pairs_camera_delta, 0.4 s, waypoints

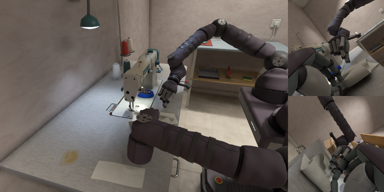R 94 61 803, -46 89 1, -8 -3 -100, 0, tips 17 33 122, 17 47 123, 7 38 66, -9 37 58, -23 35 52. L 47 119 725, 12 30 95, -14 95 -29, 0, tips 17 -40 138, 23 -52 142, 5 -46 139, -12 -43 136, -28 -45 121. Camera 1261, 0 -86 -51

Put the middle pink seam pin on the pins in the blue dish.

R: position x=-15 y=-28 z=+40 rotation rx=+11.0 ry=+3.8 rz=+5.6 grip=+1 thumb thumb_x=+0 thumb_y=+6 thumb_z=-2 index index_x=+1 index_y=-7 index_z=-4 middle middle_x=+0 middle_y=-1 middle_z=+0 ring ring_x=+0 ring_y=-1 ring_z=+0 little little_x=+0 little_y=-1 little_z=+0 | L: position x=+0 y=+0 z=+0 thumb thumb_x=+1 thumb_y=-25 thumb_z=-11 index index_x=-4 index_y=+20 index_z=-9 middle middle_x=+0 middle_y=+5 middle_z=-2 ring ring_x=+0 ring_y=+0 ring_z=+0 little little_x=+0 little_y=+0 little_z=+0
